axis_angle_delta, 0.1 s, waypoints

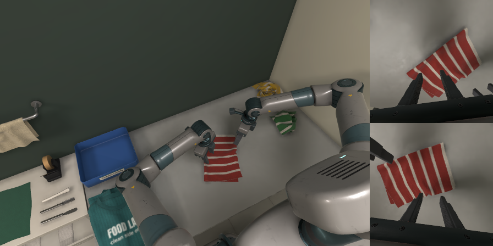R 563 -249 117, 7 11 -99, 62 -78 -4, 49. L 540 -62 111, -2 -20 -98, 58 -80 15, 50. Base. Camera 73 249 1119, 56 -23 -79, -42 -91 -4

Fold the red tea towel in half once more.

right position: -1.0 0.1 0.0; rotation: 0.15 -0.20 0.97 6.7
left position: 1.5 0.4 0.2; rotation: 0.03 0.29 0.95 7.5
base: 0.0 0.0 0.0
